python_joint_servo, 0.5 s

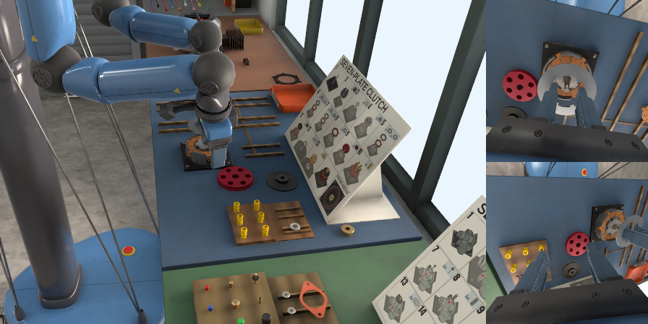R joints 23 -9 113 21 -109 -29, 359 -251 164, 3 35 -94, -22 92 34, 63. L joints -43 3 94 0 -96 47, 357 -37 110, 0 0 -100, -7 100 0, 31. Torso joints 832. Base. Camera 295 -1065 697, 13 81 -57, 99 -13 4
right.servo_j([0.397, -0.162, 1.976, 0.364, -1.910, -0.505])
right.gripper.move(0.063)
left.servo_j([-0.743, 0.049, 1.632, -0.002, -1.680, 0.813])
left.gripper.move(0.031)
torso.move(0.832)
base.move(0.000, 0.000, 0.000)

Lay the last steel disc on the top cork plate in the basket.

left.servo_j([-0.745, 0.054, 1.517, -0.002, -1.569, 0.815])
left.gripper.move(0.034)
